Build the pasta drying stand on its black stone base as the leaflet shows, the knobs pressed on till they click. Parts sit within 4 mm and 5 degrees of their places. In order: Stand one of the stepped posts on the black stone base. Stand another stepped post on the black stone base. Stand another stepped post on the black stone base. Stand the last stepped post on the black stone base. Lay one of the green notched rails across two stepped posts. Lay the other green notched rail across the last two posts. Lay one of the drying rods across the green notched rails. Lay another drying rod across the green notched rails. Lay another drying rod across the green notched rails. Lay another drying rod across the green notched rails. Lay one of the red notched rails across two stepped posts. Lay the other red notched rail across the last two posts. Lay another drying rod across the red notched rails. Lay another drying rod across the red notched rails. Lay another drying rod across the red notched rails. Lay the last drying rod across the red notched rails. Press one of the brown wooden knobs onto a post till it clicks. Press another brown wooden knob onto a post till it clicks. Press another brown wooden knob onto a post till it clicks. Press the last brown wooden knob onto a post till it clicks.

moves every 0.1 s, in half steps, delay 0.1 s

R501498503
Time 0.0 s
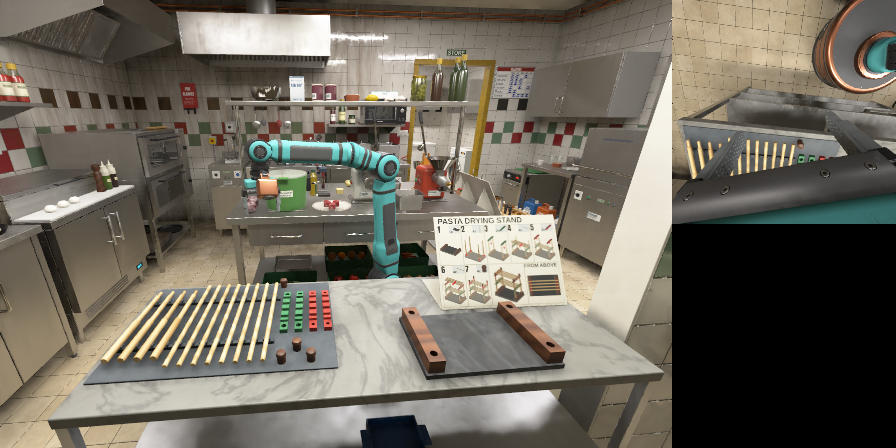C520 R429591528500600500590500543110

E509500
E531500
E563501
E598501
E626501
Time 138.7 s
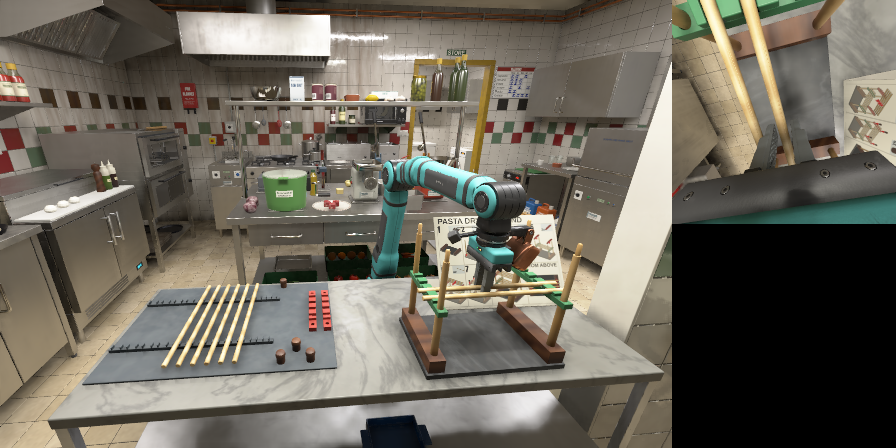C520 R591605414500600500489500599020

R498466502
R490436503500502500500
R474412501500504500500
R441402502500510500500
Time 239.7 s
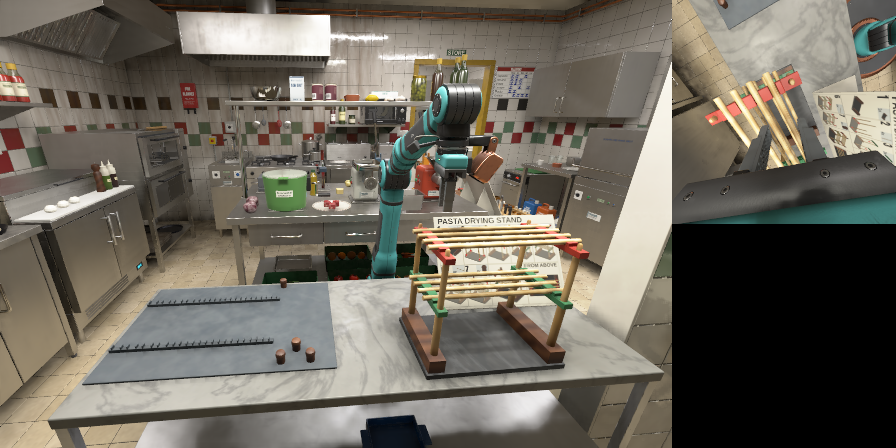C520 R564555426501600499513501599037

R361548478498548498500
R370566478498550498500
R377580478498550499500
R387592478497550499500
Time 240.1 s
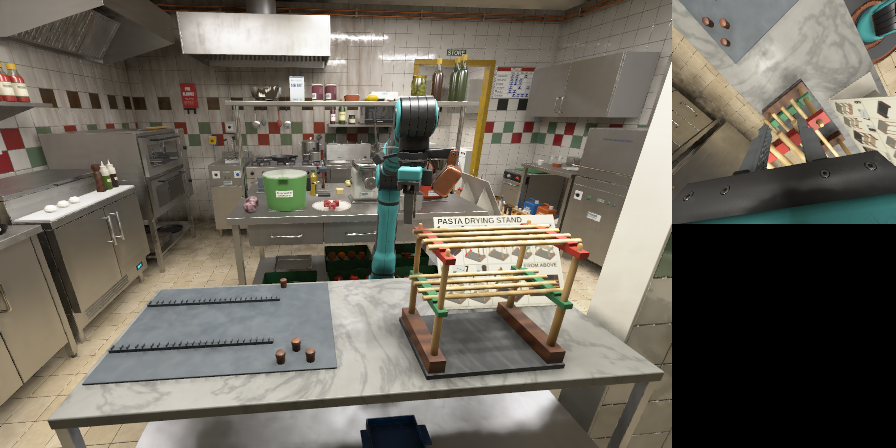C520 R543563423502600498538501593037

R395602477497548499500
R403608475497548499500
R407614475497548499500
R411616475497548500500
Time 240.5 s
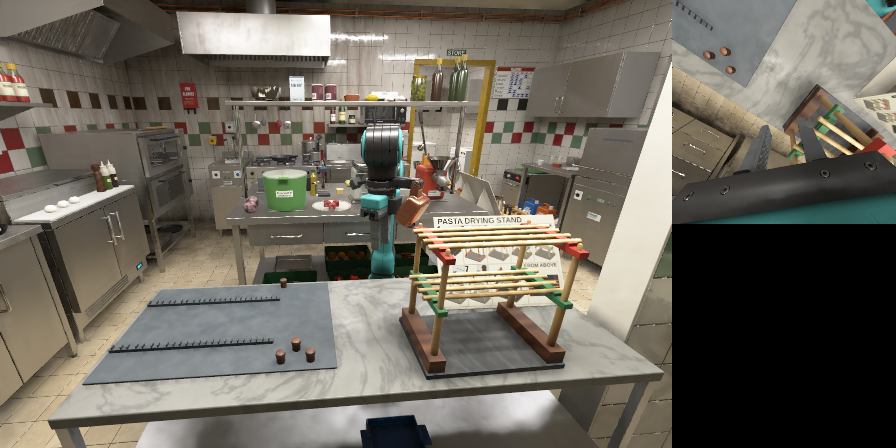C520 R526579418503600496561501579037

R414618474497548500500
R416618472497548500500
R417620471499548499500
R415620468497548497500
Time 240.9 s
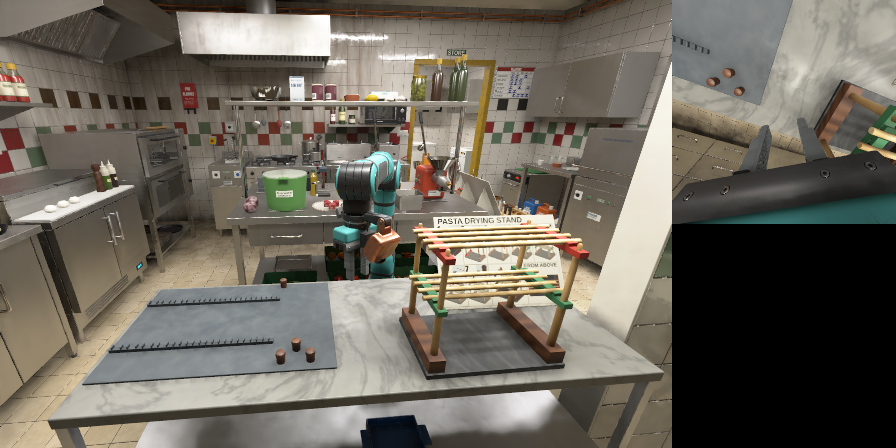C520 R511600413502600495581501559037

R415618468497548498500
R413614466497550498500
R414612465498550499500
R416608464498550499500
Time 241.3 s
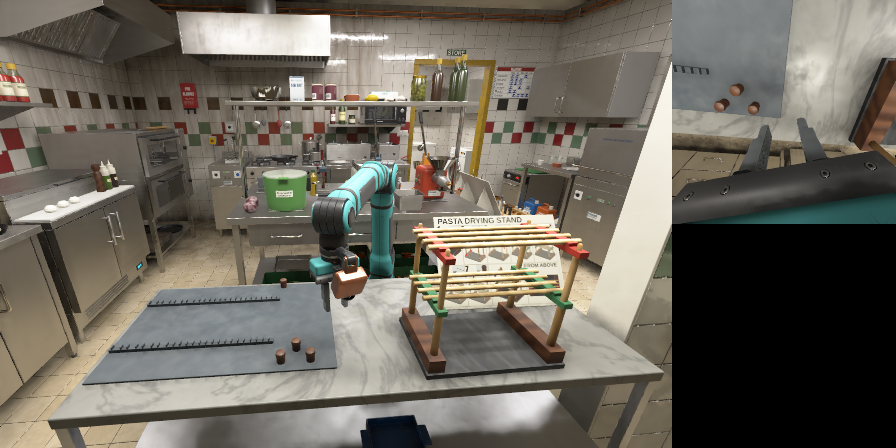C520 R499616408503600493592500538037

R421600466498546499500
R437580475498536499500
R455556481498526500500
R475530492
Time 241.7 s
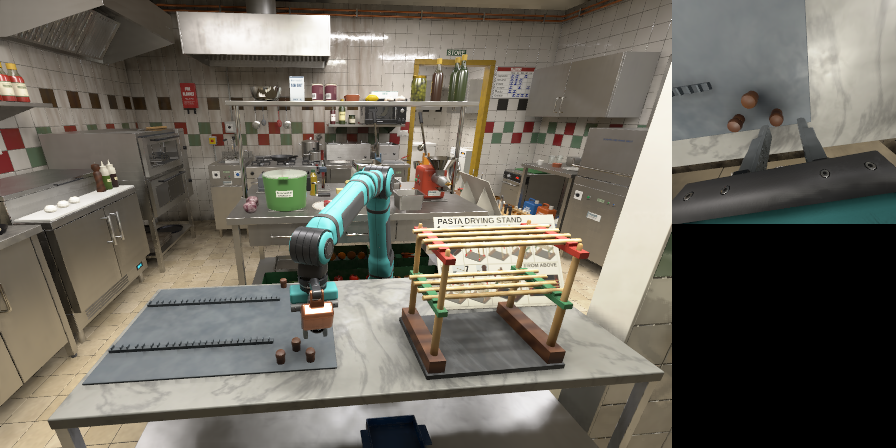C520 R487631403502600492599499516037

hold
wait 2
R500498502
hold
R500498502
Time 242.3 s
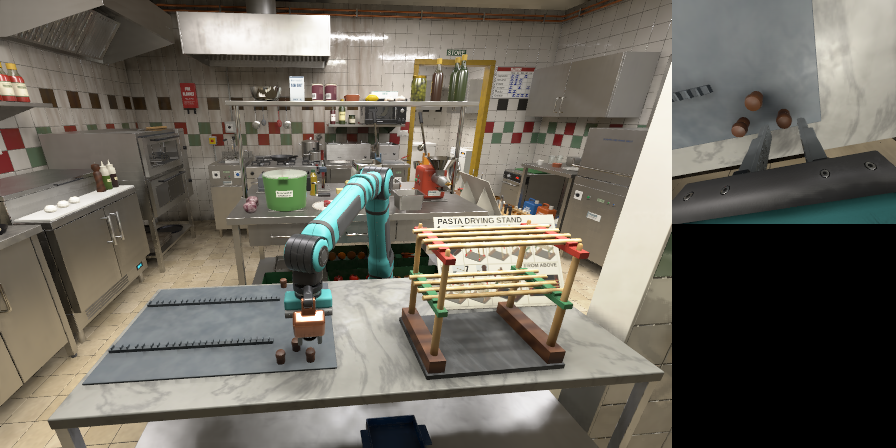C520 R485634402501600492599500511037

R500506500
R502516500
R502536496
R502550496
R501552494
